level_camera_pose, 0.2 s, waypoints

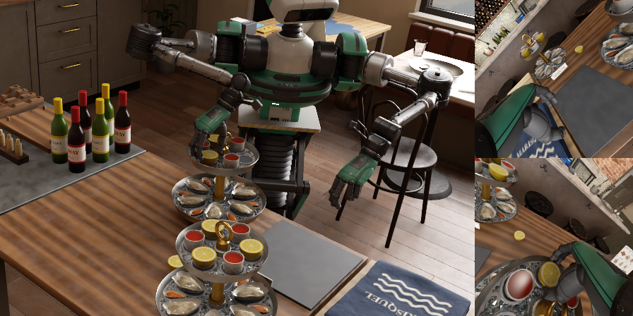R -6 807 1554, 0 100 0, -80 0 -61, 57, tips 15 9 124, 24 81 126, 6 81 125, -10 42 58, -22 41 52. L 373 841 1409, 1 100 1, 76 -1 65, 50, tips 15 -14 125, 24 -79 125, 6 -79 125, -10 -40 66, -21 -39 60. Base. Camera 1061, 4 46 88, 100 -9 0
R498702639500600500420500439057t500500500i500500500m500500500r500500500l500500500 L593710602501600501576499565050t500500500i500500500m500500500r500500500l500500500 B500500500

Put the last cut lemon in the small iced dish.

R499699638500600500420500439060t500499500i500502500m500502500r500498504l501499503 L593710602501600501576499565051t500500499i500501500r500501499
